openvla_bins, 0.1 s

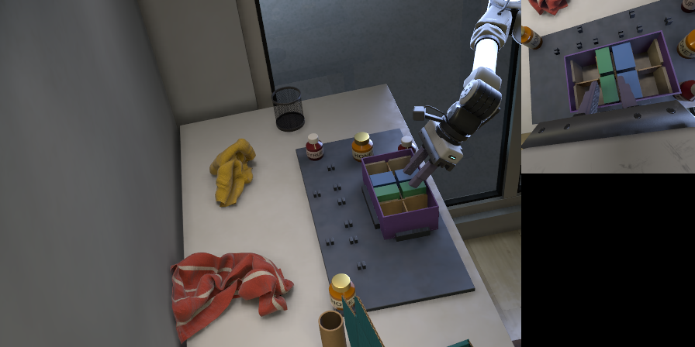R 337 5 1422, -49 70 52, -11 -64 76, 33. Base. Camera 1094, -16 -74 -65

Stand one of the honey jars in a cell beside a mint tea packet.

121 118 134 129 131 131 123 128 128 128
